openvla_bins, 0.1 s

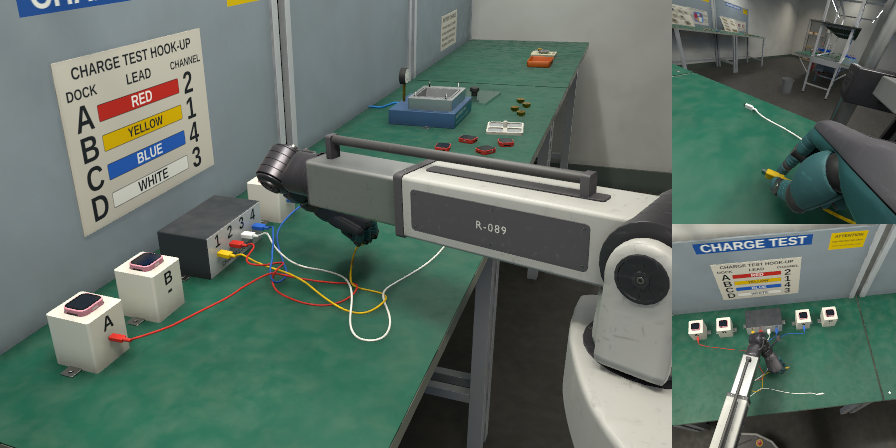R 49 26 1316, 17 64 75, 96 5 -26, 0, tips 17 44 122, 16 62 122, 6 37 84, -8 29 70, -16 30 60. Base. Camera 590, -3 -92 -40

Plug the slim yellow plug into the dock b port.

128 128 128 128 128 128 1 128 128 128 128 128 128 129 128 127 128 128 127 128 129 127 128 128 128
